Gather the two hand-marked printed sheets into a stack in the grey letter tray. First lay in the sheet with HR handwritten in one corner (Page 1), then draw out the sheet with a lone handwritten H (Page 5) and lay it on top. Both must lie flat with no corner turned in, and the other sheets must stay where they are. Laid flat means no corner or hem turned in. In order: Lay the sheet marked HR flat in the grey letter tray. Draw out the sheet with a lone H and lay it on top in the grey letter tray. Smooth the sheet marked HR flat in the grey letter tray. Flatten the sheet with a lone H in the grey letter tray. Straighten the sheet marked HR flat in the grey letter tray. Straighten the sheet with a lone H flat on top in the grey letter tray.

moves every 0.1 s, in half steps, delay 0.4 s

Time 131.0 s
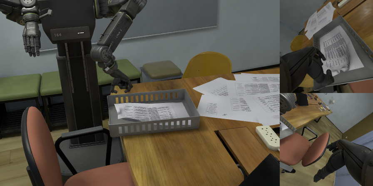C526 R384612584500600500515500401081t513490603i518589604m503590605r489590602l476588586e308549623 L468661574484598493410483460020t513484590i514438592m505464562r492466555l482467550e485573622

L501516504501502496500
L503536505502506491500
L506564507505510485500
L508582509508512480500
L508590510508512478500
L508590510508512478500e451562474
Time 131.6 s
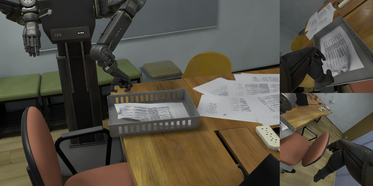C526 R384612584500600500515500401081t513490603i518589604m503590605r489590602l476588586e308549623 L468662574485599493410484460020t513484590i514438592m505464562r492466555l482467550e485572622

L506578509505510485500
L504566507504508489500
L503554505
L503548503e490548494
L500546502e500550500
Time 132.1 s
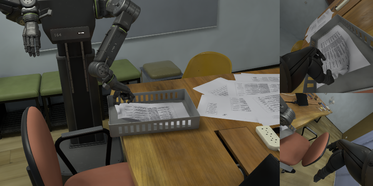C526 R384612584500600500515500401081t513490603i518589604m503590605r489590602l476588586e308549623 L470678576498600499406498467020t513484590i514438592m505464562r492466555l482467550e478582616

L500546502e500552500
L501544504
L501540504
L500528502
Lt500501501
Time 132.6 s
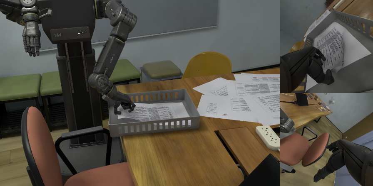C526 R384612584500600500515500401081t513490603i518589604m503590605r489590602l476588586e308549623 L471689576502600501405502469020t513484590i514438592m505464562r492466555l482467550e474592614

hold
Lt500502502
hold
Lt501502502
L498500502
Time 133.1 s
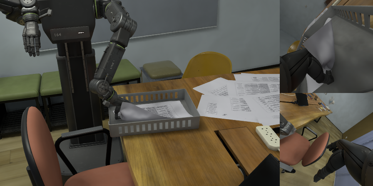C526 R384612585500600500515500401081t513490603i518589604m503590605r489590602l476588586e308549623 L471695576502600501405502469019t513482589i514438592m505464562r492466555l482467550e474599615

L500486502i500499501
L500468502499500504500
L501444504497500507500
L501426504496500509500
L501410504496500511500t500499499i500500499
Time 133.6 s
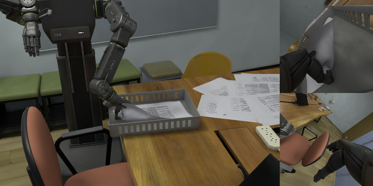C526 R384612584500600500515500401081t513490603i518589604m503590605r489590602l476588586e308549623 L471695576502600500405502469019t514483590i514438591m505464562r492466555l482467550e474599615

L503404503496500511500e537426519
L502408502498500511500e531430520
L500418502498500509500
L500434502500500508500
L500450502499500506500
